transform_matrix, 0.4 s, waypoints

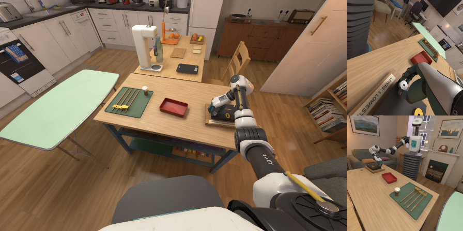R 535 -350 840, 1 0 -100, 9 100 0, 20, tips 16 29 124, 25 63 125, 6 64 125, -10 43 56, -22 42 50. Base. Head -8 49. Camera 92 -14 1425, 61 -9 -78, -13 -99 0
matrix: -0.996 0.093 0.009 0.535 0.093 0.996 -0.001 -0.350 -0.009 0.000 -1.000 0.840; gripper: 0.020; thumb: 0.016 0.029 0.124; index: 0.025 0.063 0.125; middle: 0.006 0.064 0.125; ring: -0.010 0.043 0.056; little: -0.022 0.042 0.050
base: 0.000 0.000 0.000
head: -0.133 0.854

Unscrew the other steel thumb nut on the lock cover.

matrix: -0.954 0.301 0.001 0.535 0.301 0.954 -0.004 -0.350 -0.002 -0.003 -1.000 0.841; gripper: 0.033; thumb: 0.014 0.022 0.125; index: 0.024 0.071 0.125; middle: 0.006 0.069 0.125; ring: -0.010 0.041 0.060; little: -0.021 0.040 0.053
